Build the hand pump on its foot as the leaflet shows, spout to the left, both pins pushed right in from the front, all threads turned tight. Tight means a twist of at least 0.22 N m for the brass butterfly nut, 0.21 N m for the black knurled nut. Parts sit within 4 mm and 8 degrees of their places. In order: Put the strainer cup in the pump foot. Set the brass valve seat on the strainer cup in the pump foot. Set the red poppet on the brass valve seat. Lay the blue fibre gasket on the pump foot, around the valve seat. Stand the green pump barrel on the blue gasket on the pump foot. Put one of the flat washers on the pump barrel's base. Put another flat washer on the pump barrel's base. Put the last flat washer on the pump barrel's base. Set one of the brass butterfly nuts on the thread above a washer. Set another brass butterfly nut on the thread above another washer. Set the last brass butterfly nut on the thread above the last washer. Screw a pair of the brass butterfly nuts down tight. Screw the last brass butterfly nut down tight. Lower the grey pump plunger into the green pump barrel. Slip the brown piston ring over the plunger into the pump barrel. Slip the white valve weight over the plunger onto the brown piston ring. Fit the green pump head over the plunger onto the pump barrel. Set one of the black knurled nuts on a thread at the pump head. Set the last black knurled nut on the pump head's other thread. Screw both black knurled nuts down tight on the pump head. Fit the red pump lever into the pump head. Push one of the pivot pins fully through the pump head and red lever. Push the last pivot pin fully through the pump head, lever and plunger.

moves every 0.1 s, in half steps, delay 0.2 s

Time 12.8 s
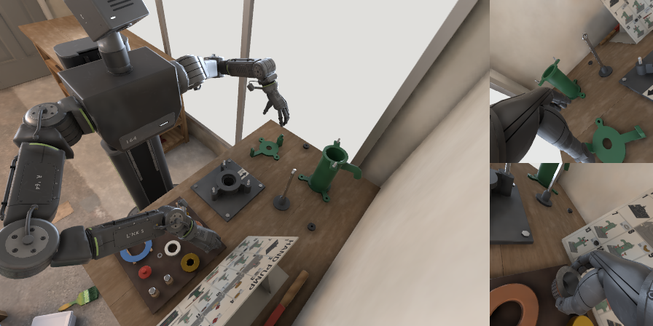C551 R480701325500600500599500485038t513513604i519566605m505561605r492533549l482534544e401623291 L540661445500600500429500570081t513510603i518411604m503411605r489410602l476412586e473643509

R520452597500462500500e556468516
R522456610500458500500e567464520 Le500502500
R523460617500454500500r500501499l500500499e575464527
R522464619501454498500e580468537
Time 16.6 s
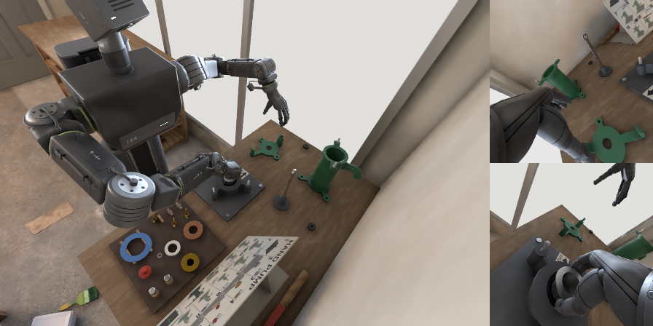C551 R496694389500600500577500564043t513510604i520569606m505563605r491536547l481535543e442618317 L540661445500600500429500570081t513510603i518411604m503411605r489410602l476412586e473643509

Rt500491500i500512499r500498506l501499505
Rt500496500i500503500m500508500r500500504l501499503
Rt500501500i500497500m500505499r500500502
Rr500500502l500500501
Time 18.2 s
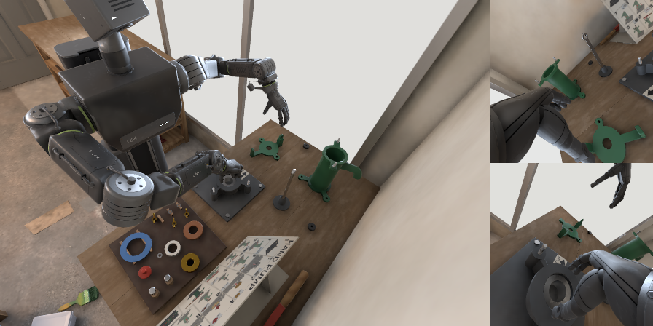C551 R496690389500600500578500563064t513501604i520577605m505577605r491534555l482533550e442616316 L540661445500600500429500570081t513510603i518411604m503411605r489410602l476412586e473643509

R463472405500540500500e432492433
R456490384500542500500e419500428
R454498376500544500500e409502429
R452502375500544500500e408504435
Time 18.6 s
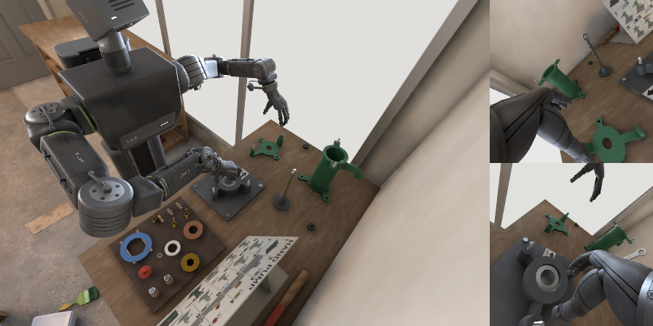C551 R492682378500600500589500546064t513501604i520577605m505577605r491534555l482533550e435612309 L540661445500600500429500570081t513510603i518411604m503411605r489410602l476412586e473643509

R452506375500544500500
R454510376499544502500
R454516376499544502500
R453522378499544502500e406514467
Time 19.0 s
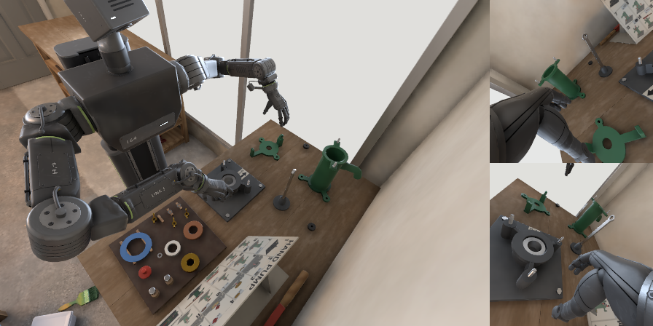C551 R485683357501600500597499522064t513501604i520577605m505577605r491534555l482533550e419613297 L540661445500600500429500570081t513510603i518411604m503411605r489410602l476412586e473643509

R453526378500544500500e404510470
R453528378500544500500
R454532379500544500500
R454532379499544502500
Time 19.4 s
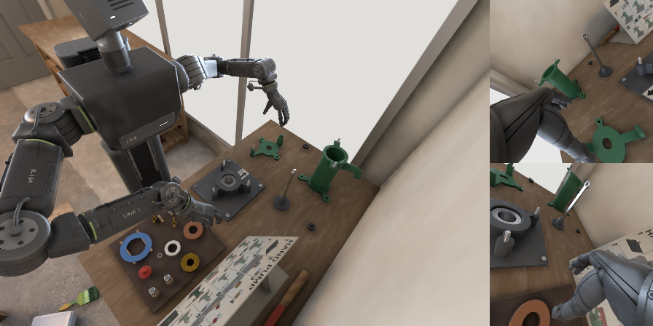C551 R478686339500600500600500500064t513501604i520577605m505577605r491534555l482533550e402615291 L540661445500600500429500570081t513510603i518411604m503411605r489410602l476412586e473643509

R456536384499542502500
R463546407497534501500
R474554437498524499500e471528502
R485542466e492518502
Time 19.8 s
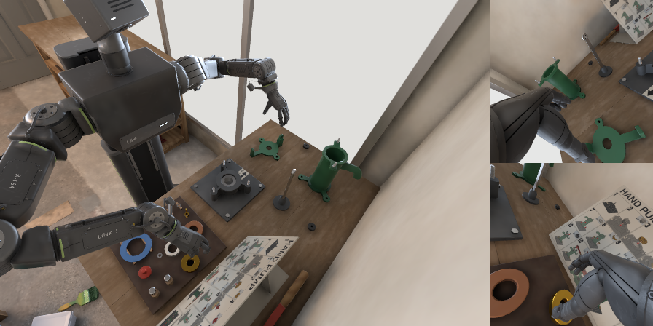C551 R470692316500600501596500472064t513501604i520577605m505577605r491534555l482533550e388618288 L540661445500600500429500570081t513510603i518411604m503411605r489410602l476412586e473644509

Re499508502
hold
hold
hold
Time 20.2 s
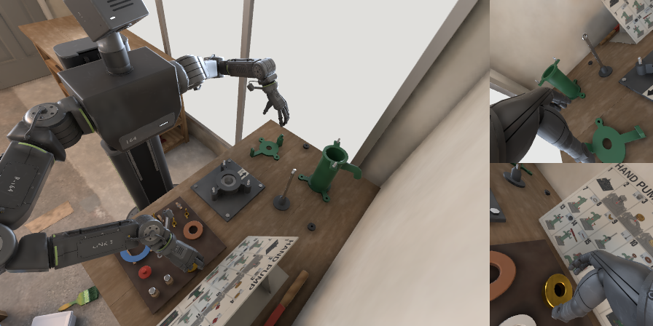C551 R467699310500600500594500465064t513501604i520577605m505577605r491534555l482533550e384622289 L540661445500600500429500570081t513510603i518411604m503411605r489410602l476412586e473643509

R499500502
R499506502t500498500i500502500m500502500
R499520502
R498530503
R496534502
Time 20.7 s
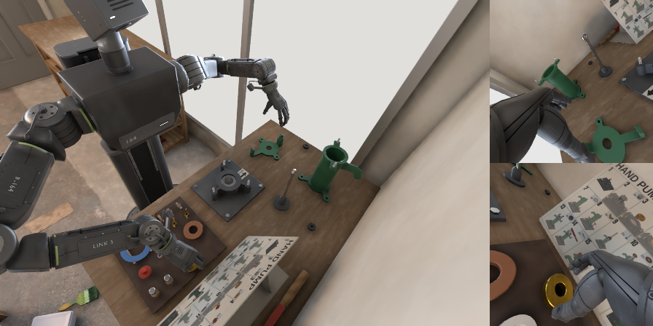C551 R467699310500600500594500465065t512500604i520578605m505578605r491534555l482533550e384622289 L540661445500600500429500570081t513510603i518411604m503411605r489410602l476412586e473643509

R497526501
R497514501499500502500
hold
hold
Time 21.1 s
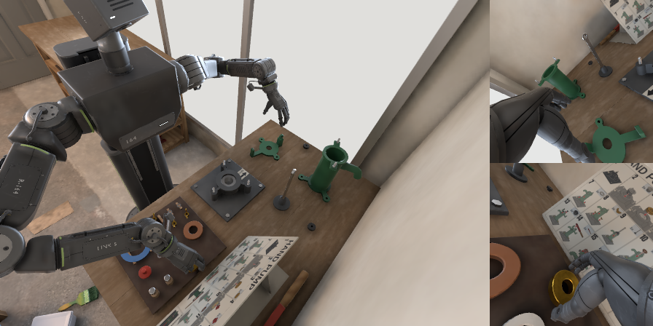C551 R467704311500600500594500465068t512499604i520579605m505579605r491534555l482533550e385625289 L540661445500600500429500570081t513510603i518411604m503411605r489410602l476412586e473643509

hold
Rt500506500i500494500m500495500
hold
Ri500494500m500495500
Rt500505500i500494500m500495500
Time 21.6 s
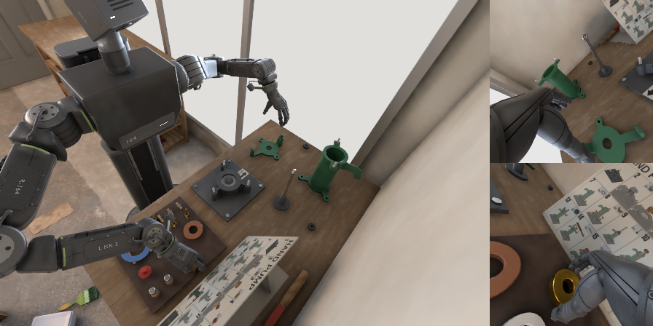C551 R467705311499600500594500465066t512500604i520578605m505579605r491534555l482533550e385625289 L540661445500600500429500570081t513510603i518411604m503411605r489410602l476412586e473643509

Rt500505500i500494500m500495500
Rt500505500i500499500m500495500
R497500501t500503500i499499500m500499500
Rt501509500i499496500m500497500r500500499l500500499
Rt501515499i499492500m500494499r500500497l500500498
Rt501517499i500491500m500493499
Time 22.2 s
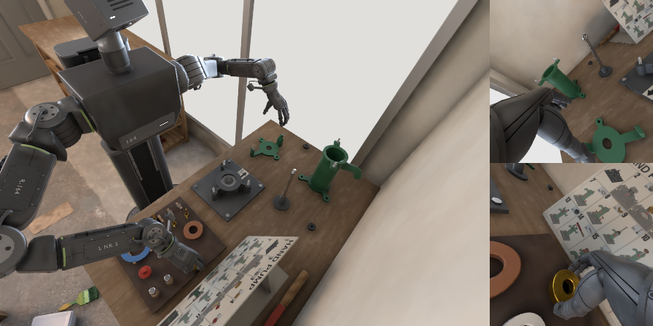C551 R467705311499600499594500465054t513506604i520572605m505572605r491534555l482533550e385625289 L540661445500600500429500570081t513510603i518411604m503411605r489410602l476412586e473643509

Ri500491500m500492499l501500498
Rr500500498l501501498
Rr500500498
Ri499491499r500500498l500500498
hold
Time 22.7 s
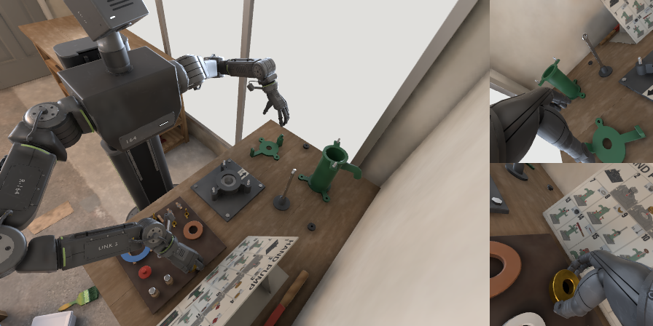C551 R467705311499600500594500465052t513507604i521571605m505571605r491534552l482534546e385626289 L540661445500600500429500570081t513510603i518411604m503411605r489410602l476412586e473643509

Rt500517498r500500498l500500498
R498496499
R499478502
R500458507501496498500t501517499r500501498l500501499
R509434528501486498500
R517418554501474498500e521448496
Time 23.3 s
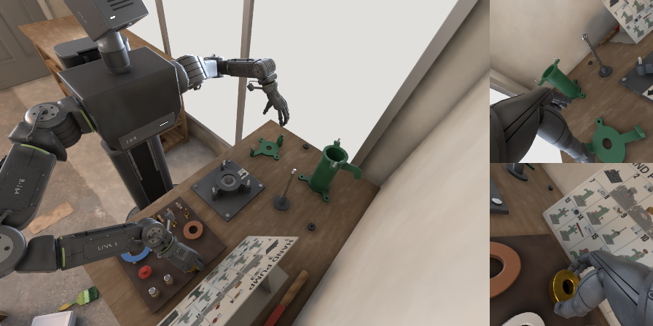C551 R467703311499600500594500465051t512507604i521571605m505572605r492534549l482534544e385625289 L540661445500600500429500570081t513510603i518411604m503411605r489410602l476412586e473643509

R525410577500464500500
R530410589500460500500
R533420600500456500500
R533434607500456500500
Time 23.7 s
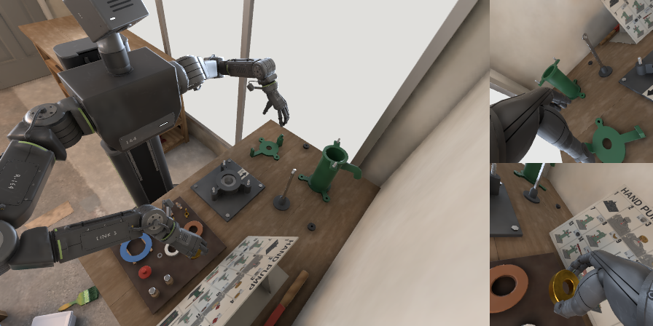C551 R471691319500600500598500479051t512507605i521570605m505572605r492535548l482535543e387618288 L540661445500600500429500570081t513510603i518411604m503411605r489410602l476412586e473644509

R535454615500454500500e582464515
R540470620500456500500e594476524
R542484623502456501500e602486531 Le500498500
R541492625502456501500e604496539
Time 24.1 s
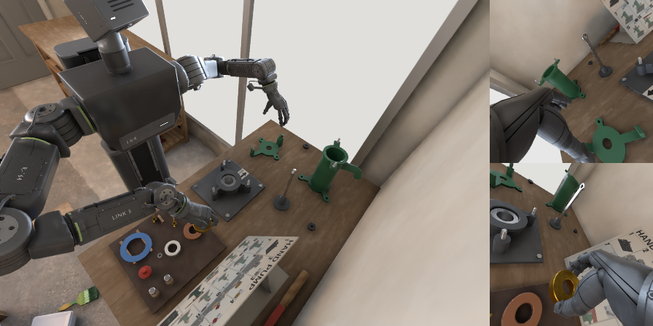C551 R477680337500600499600500505051t512507605i521570605m505572605r492535548l482535543e398611290 L540661445500600500429500570081t513510603i518411604m503411605r489410602l476412586e473644509

R541494625503456499500e603494546
R538500626501456498500e602496552
R539506624501456498500e601500561
R539514624501456498500e599508569
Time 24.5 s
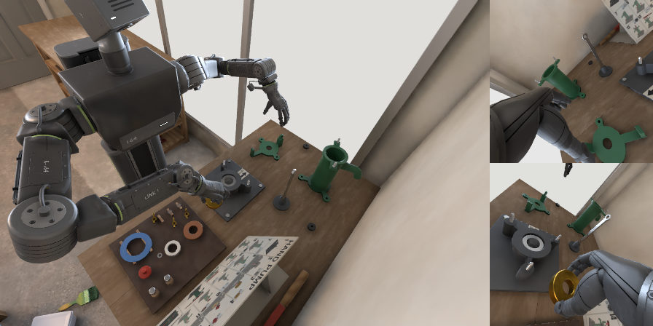C551 R485679358499600500595501530051t512507605i521571605m505572605r492535548l482535543e415609295 L540661445500600500429500570081t513510603i518411604m503411605r489410602l476412586e473643509

R540528620501458498500t502517499r500501499l500501499e595516575
R536540613501460498500e587524578
R528552588501468498500e566534566
R516558560501478498500e544544548
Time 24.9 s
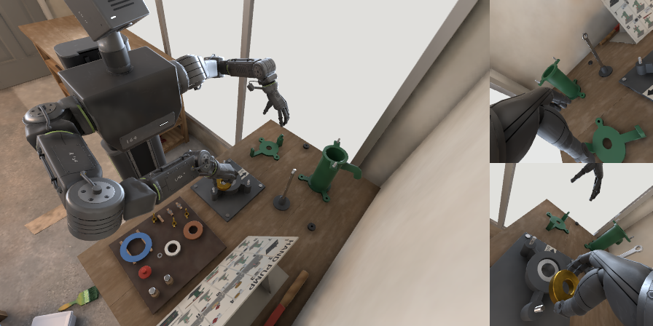C551 R491682376499600500586501550051t512507605i521571605m505572605r492535548l482535543e432609306 L540661445500600500429500570081t513510603i518411604m503411605r489410602l476412586e473643509

R508544530501488498500e523532527
hold
R499508502
hold
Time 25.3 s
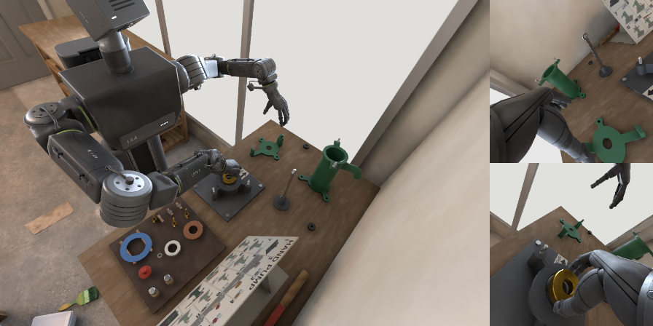C551 R495691389500600500577500563051t513507605i521571605m505571605r492536547l481536543e442615316 L540661445500600500429500570081t513510603i518411604m503411605r489410602l476412586e473643509

hold
hold
R497494501498500499500
R497492501497500498500
R497498501
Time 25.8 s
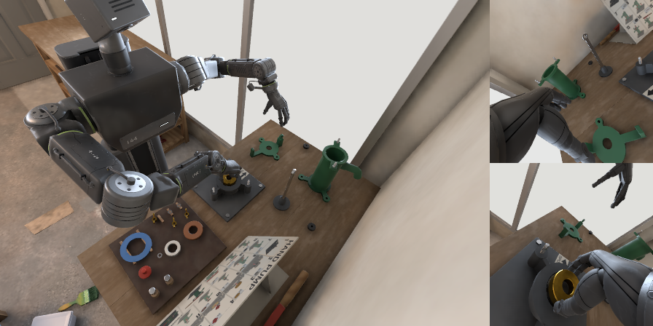C551 R495692389500600500577500564051t513507605i521571605m505571605r492536547l481536543e442616316 L540661445500600500429500570081t513510603i518411604m503411605r489410602l476412586e473644509

R497504501497500498500
R497510501
R497512501
hold
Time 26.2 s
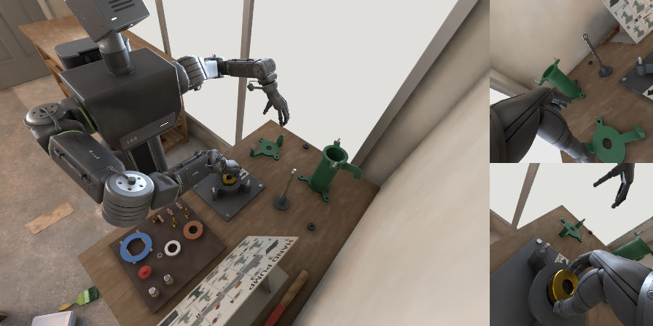C551 R495692389501600498577501564051t513507605i521571605m505571605r492536547l481536543e442616316 L540661445500600500429500570081t513510603i518411604m503411605r489410602l476412586e473644509

hold
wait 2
R497498498t500508500i499496500m500496500
Rt499500500i500499500m500499500
Rt500499500i500501500m500501500
